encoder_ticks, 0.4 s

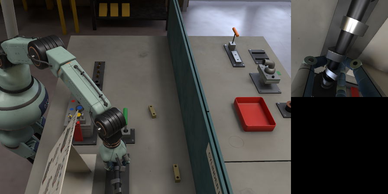R joints 47 53 54 7 70 138, 441 -482 70, -1 3 -100, -99 12 1, 5, tips 0 -19 145, 0 -5 143, 1 8 144. Torso joints 285. Base. Camera 499 -1082 977, 6 73 -68, 100 -6 3
2585,2656,2658,2122,2839,3616,5,0,-19,145,0,-5,143,1,8,144,285,0,0,2048

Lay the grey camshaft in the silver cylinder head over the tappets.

2587,2643,2673,2125,2834,3612,12,0,-3,137,-18,-11,129,16,-10,129,286,0,0,2048
